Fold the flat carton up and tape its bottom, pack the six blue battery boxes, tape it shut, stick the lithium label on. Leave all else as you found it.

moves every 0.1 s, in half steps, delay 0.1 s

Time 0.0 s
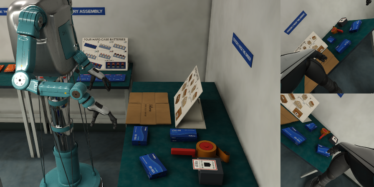C527 R453710578500600500599500488096t515488623i521606624m504606625e359655594 L437707678500600500401500512096t515512623i521394624m504394625e387665750

hold
Lt507496501i500497499m500499500
Lt537474501i501491496m500491499
Lt558443487i503475486m500477495
Lt552417467i505469479m500461482
Lt513410453i505469475m500464479
Lt487435462
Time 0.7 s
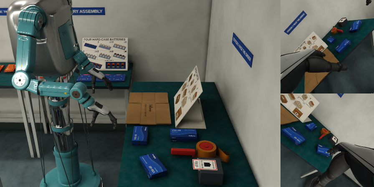C527 R453710578500600500599500488096t515488623i521606624m504606625e359655594 L437707678500600500401500512068t579448605i525368609m504363616e387665750

Li501494493m500490491
Lt487486491i500499498
Lt492494497
Rt507504501i500503499m500501500
Rt537527501i501509496m500509499 Lt496498500
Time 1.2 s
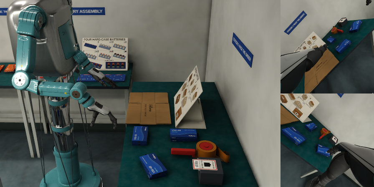C527 R453710578500600500599500488096t515488623i521606624m504606625e359655594 L437707678500600500401500512030t558397575i527357597m504347603e387665750

Rt558557487i503525486m500522495
Rt552583467i505531479m500539482 Lt501500500
Rt513590452i505531475m500536479 Lt501500500
Rt487565462
Ri501506493m500510491
